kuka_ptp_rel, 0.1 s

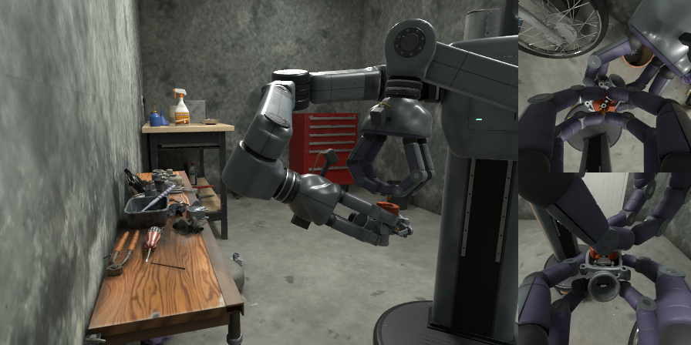R joints 85 59 -99 81 151 -97 -23, 527 -233 120, -55 71 -44, 77 64 8, 53, tips 23 -36 175, 22 36 175, -22 11 174, -22 -16 174. L joints 68 -1 -69 96 63 -106 161, 529 -220 179, 9 -9 -99, -28 -96 6, 2, tips 22 11 154, 22 -10 154, -22 -11 156, -22 10 156. Torso joints 484. Camera 1171 -130 337, -86 -47 -18, -48 88 0

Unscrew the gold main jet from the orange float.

R: GRIP(37.9)
L: PTP_REL {A1 0.18, A2 -0.03, A3 0.32, A4 0.18, A5 0.23, A6 -0.39, A7 0.12}
L: GRIP(0.0)
L: SET_thumb({thumb_x 0.0, thumb_y -5.9, thumb_z -3.3})
L: SET_index({index_x 0.0, index_y 8.4, index_z -5.3})
L: SET_middle({middle_x 0.0, middle_y 7.9, middle_z -5.0})
L: SET_ring({ring_x 0.0, ring_y -8.1, ring_z -6.0})
